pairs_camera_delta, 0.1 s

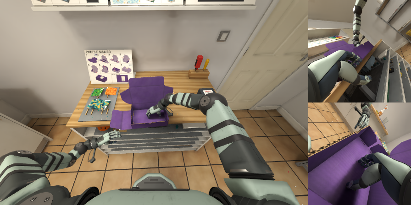R 0 105 773, -1 63 78, -99 7 -7, 66, tips 12 0 104, 18 78 105, 3 78 105, -10 79 102. L -245 242 691, 66 22 72, -60 73 32, 48, tips 13 -9 105, 18 -70 105, 4 -70 105, -11 -70 103. Base. Head 0 50. Camera 1523, 0 -64 -77

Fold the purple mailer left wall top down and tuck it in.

R: position x=+3 y=+11 z=+11 rotation rx=-0.7 ry=+0.4 rz=+0.2 grip=-15 thumb thumb_x=+1 thumb_y=+13 thumb_z=+1 index index_x=-1 index_y=+0 index_z=+0 middle middle_x=-1 middle_y=-6 middle_z=+1 ring ring_x=+0 ring_y=+0 ring_z=+0 | L: position x=+0 y=+9 z=+14 rotation rx=+0.3 ry=+0.3 rz=-2.3 grip=+1 thumb thumb_x=+0 thumb_y=+0 thumb_z=+0 index index_x=+0 index_y=+0 index_z=+0 middle middle_x=+0 middle_y=+0 middle_z=+0 ring ring_x=+0 ring_y=+0 ring_z=+0 | base forward=+0 left=+0 turn_left=+0.0 | head pan=+0.2 tilt=+0.0
